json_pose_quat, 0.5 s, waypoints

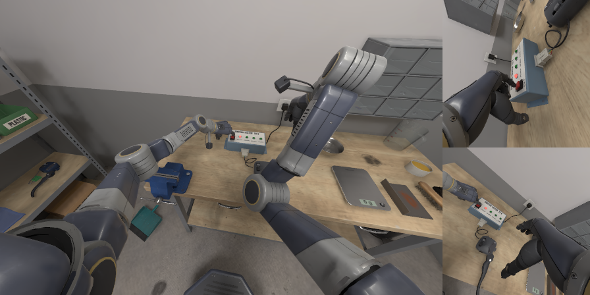R 550 -145 339, 0 0 -100, 100 0 0, 96, tips 15 -12 123, 21 106 124, 4 106 125, -13 107 122, -28 104 102. L 769 98 83, 50 -1 -86, -30 93 -18, 49, tips 15 -3 125, 15 -91 126, 6 -44 74, -10 -40 66, -22 -39 60. Camera 126 15 635, 70 12 -70, 17 -99 0
{"right": {"position": [0.550, -0.145, 0.339], "rotation": [0.001, -0.707, -0.708, 0.000], "gripper": 0.096, "thumb": [0.015, -0.012, 0.123], "index": [0.021, 0.106, 0.124], "middle": [0.004, 0.106, 0.125], "ring": [-0.013, 0.107, 0.122], "little": [-0.028, 0.104, 0.102]}, "left": {"position": [0.769, 0.098, 0.083], "rotation": [0.256, -0.174, 0.950, -0.050], "gripper": 0.049, "thumb": [0.015, -0.003, 0.125], "index": [0.015, -0.091, 0.126], "middle": [0.006, -0.044, 0.074], "ring": [-0.010, -0.040, 0.066], "little": [-0.022, -0.039, 0.060]}}

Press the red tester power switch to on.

{"right": {"position": [0.550, -0.145, 0.340]}, "left": {"position": [0.735, 0.112, 0.154], "rotation": [0.254, -0.171, 0.951, -0.046], "gripper": 0.071, "thumb": [0.015, 0.013, 0.123], "index": [0.016, -0.106, 0.123], "little": [-0.021, -0.039, 0.059]}}
